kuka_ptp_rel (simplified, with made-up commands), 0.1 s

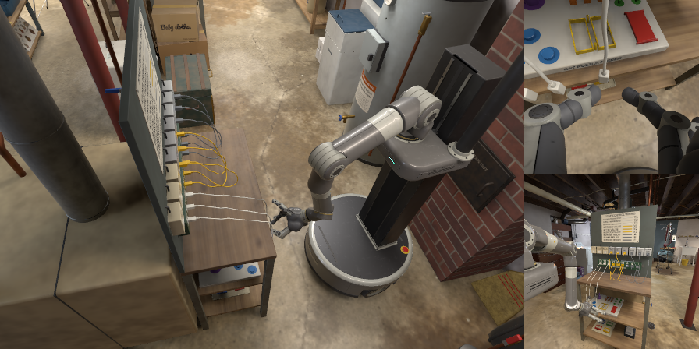R joints -12 96 -3 102 49 -70 121, 535 -48 545, 65 -32 -69, -41 -91 4, 27, tips 0 -26 176, 30 124 157, 0 24 178, -30 122 159. Torso joints 815. Base. Camera 893 680 1919, -23 -59 -77, -95 32 3

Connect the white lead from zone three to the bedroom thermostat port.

PTP_REL {A1 -0.02, A2 -0.17, A3 0.12, A4 -1.33, A5 1.15, A6 1.84, A7 -1.74}
GRIP(27.5)
